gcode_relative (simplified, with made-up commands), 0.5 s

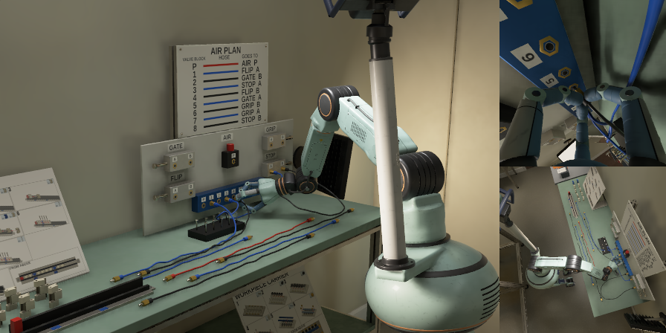R 680 -117 54, 83 45 -34, -56 61 -55, 7, tips 0 -8 127, 11 5 132, -12 6 132. Base. Camera -790 1548 659, 63 -74 -21, -76 -65 1

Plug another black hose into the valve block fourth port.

G91 G1 X1.4 Y-2.4 Z2.7 A0.0 B0.0 C0.0 S0.0
M100 (thumb) 0.0 1.7 -1.4
M100 (index) -3.4 -2.0 -2.8
M100 (middle) 2.9 -1.3 -2.8
